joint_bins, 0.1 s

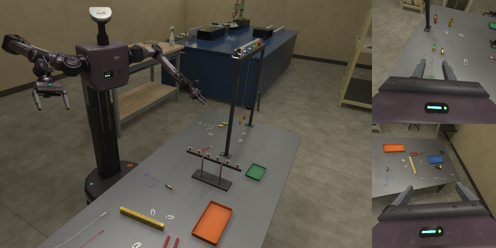R joints 55 132 -45 134 -39 0 -74, 425 -469 465, 77 -16 -61, 2 -96 28, 110. L joints 102 120 -138 106 1 -18 -96, 387 616 163, 72 37 -58, 45 -89 0, 43. Torso joints 788. Base. Camera 1581 -791 979, -61 62 -48, 70 71 3

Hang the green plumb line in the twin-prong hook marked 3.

128 128 127 128 129 127 128 255 127 124 115 124 140 127 130 99 129 128 128 128
